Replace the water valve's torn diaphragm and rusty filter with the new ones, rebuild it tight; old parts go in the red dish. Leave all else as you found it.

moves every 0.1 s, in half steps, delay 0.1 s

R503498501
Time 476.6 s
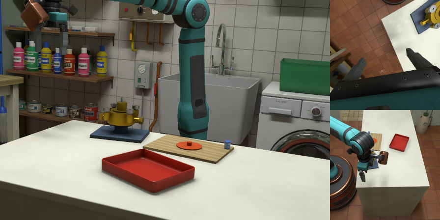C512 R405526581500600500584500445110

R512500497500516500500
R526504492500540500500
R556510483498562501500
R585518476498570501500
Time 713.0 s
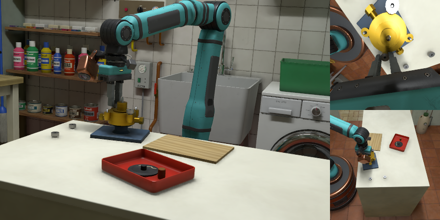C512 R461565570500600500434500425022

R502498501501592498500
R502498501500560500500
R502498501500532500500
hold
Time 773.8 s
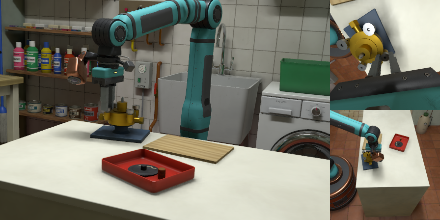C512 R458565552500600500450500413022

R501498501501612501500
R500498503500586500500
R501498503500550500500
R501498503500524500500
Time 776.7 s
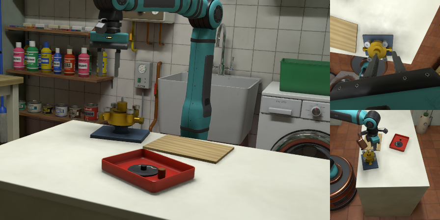C512 R458538552500600500400500495037

hold
hold
hold
hold
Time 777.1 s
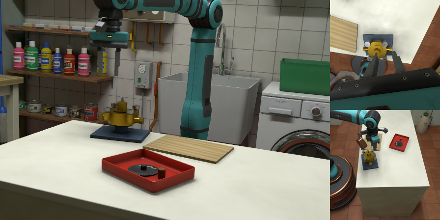C512 R458538552500600500400500495037

hold
hold
hold
hold
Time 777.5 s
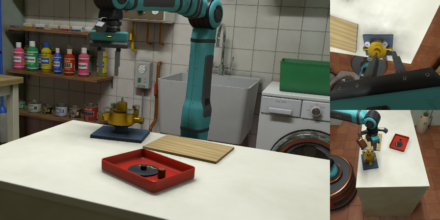C512 R458538552500600500400500495037

done
